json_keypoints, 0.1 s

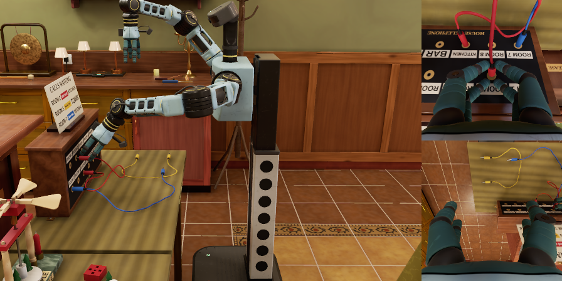R 471 -54 478, 0 0 -100, 0 100 0, 112, tips 19 -66 131, 19 66 131, -19 66 131, -19 -66 131. L 587 350 185, 63 -1 -78, 1 100 0, 7, tips 19 12 131, 19 -11 131, -19 -11 131, -19 11 130. Base. Camera 165 1859 749, -2 -95 -32, -100 2 1
{"right": {"points": [471.3, -53.4, 598.5, 471.1, -119.6, 478.7, 471.1, 12.1, 478.3], "thumb": [18.6, -65.8, 131.2], "index": [18.6, 65.7, 131.2], "middle": [-18.6, 65.7, 131.2], "ring": [-18.6, -65.7, 131.2]}, "left": {"points": [511.5, 351.2, 278.9, 586.8, 363.4, 185.2, 586.4, 336.3, 185.3], "thumb": [18.8, 12.2, 130.5], "index": [18.6, -11.1, 130.7], "middle": [-18.6, -10.6, 130.8], "ring": [-18.6, 11.0, 130.4]}, "base": [0.0, 0.0, 0.000]}

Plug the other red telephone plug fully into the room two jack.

{"right": {"points": [471.0, -53.5, 598.6, 470.8, -119.7, 478.8, 470.7, 12.0, 478.4]}, "left": {"points": [521.0, 351.2, 279.0, 596.4, 359.9, 185.5, 596.1, 339.9, 185.6], "thumb": [18.7, 7.3, 128.1], "index": [18.6, -3.3, 127.6], "middle": [-18.6, -3.0, 127.6], "ring": [-18.6, 4.4, 127.7]}, "base": [0.1, 0.0, 0.000]}
